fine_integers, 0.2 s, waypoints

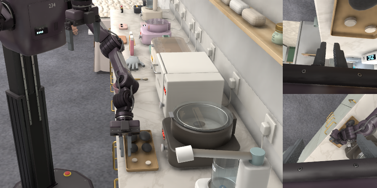R 500 -113 441, 0 0 -100, 0 100 0, 110. L 695 -114 59, 52 -52 -68, 71 70 0, 15. Camera 1432 -926 865, -57 69 -45, 77 64 1
50010,-11252,44085,-16,-31412,-15,11000,69501,-11447,5877,9073,21691,-3921,1503

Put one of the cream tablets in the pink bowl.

49981,-11119,44104,-15,-31419,-5,11000,69560,-11342,5638,8993,21627,-3893,1503
